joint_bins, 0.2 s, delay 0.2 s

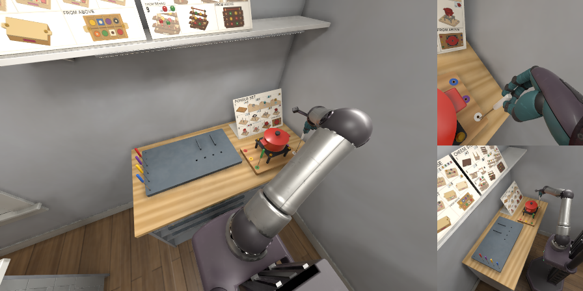R joints 74 49 21 72 -42 24 32, 391 -607 229, 2 -7 -100, 42 -91 7, 0, tips 14 39 123, 25 59 126, 6 49 124, -10 38 59, -22 40 52. Torso joints 809. Base. Camera 13 120 832, 60 -26 -76, -39 -92 0

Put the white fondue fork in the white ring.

149 124 139 146 135 99 124 0 128 128 128 128 128 128 128 128 128 128 128 128 128 128 128 128 128 128 128
